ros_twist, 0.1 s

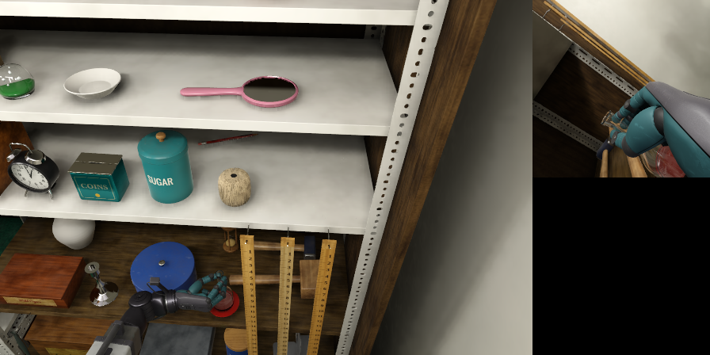R 290 -588 136, 14 -99 6, -99 -14 -2, 9, tips 15 36 122, 24 59 122, 6 59 122, -8 28 64, -17 31 56. Camera -321 -241 1129, 57 -49 -66, -65 -76 0

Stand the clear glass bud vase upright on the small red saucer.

twist: {linear: {x: -0.001, y: 0.001, z: -0.009}, angular: {x: 0.00, y: 0.00, z: 0.00}}
gripper: {position: 0.000}
thumb: {thumb_x: 0.000, thumb_y: 0.000, thumb_z: 0.000}
index: {index_x: 0.000, index_y: 0.000, index_z: 0.000}
middle: {middle_x: 0.000, middle_y: 0.000, middle_z: 0.000}
ring: {ring_x: 0.000, ring_y: 0.000, ring_z: 0.000}
little: {little_x: 0.000, little_y: 0.000, little_z: 0.000}
